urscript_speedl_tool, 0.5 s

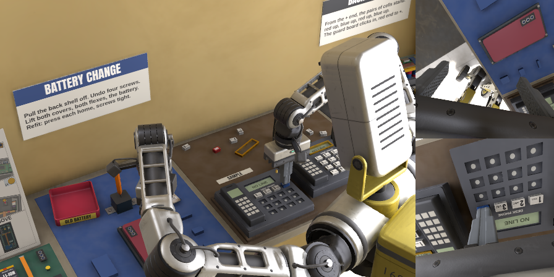R 185 1180 1388, 0 100 0, -87 0 -49, 0. L -127 1049 1116, 0 100 0, 23 0 97, 110. Base. Camera 1235, -1 60 80, 100 1 0

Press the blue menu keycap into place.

speedl(in_tool([0.000, 0.001, 0.044, 0.00, 0.00, 0.00]), a=5) # right
rq_move(255) # right
speedl(in_tool([0.000, 0.000, 0.000, 0.00, 0.00, 0.00]), a=5) # left
rq_move(0) # left
set_base([0.000, 0.000, 0.000])
